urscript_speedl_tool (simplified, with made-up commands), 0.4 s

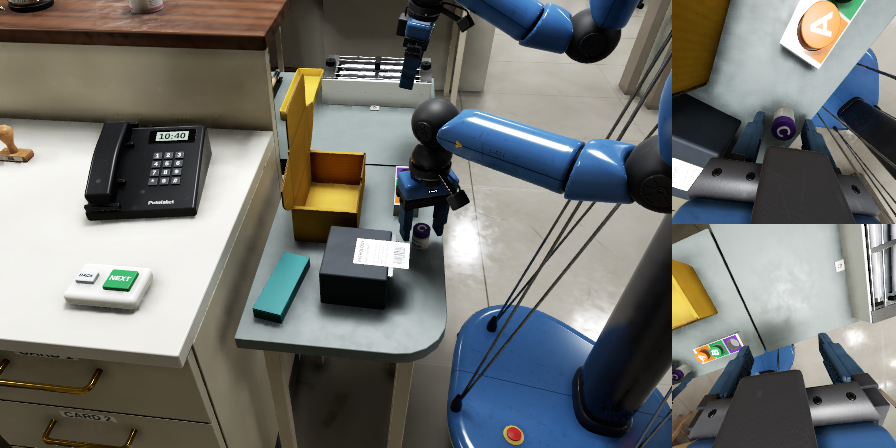R 155 463 1036, -11 99 9, 28 -5 96, 94. L 148 616 691, 0 100 0, 98 0 22, 54. Base. Camera 657, -1 66 75, 100 2 0

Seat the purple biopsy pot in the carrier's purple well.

right: speedl(in_tool([0.000, 0.000, 0.000, 0.00, 0.00, 0.00]), a=5)
right: rq_move(0)
left: speedl(in_tool([0.000, 0.000, 0.001, 0.00, 0.00, 0.00]), a=5)
left: rq_move(174)
set_base([0.000, 0.000, 0.000])
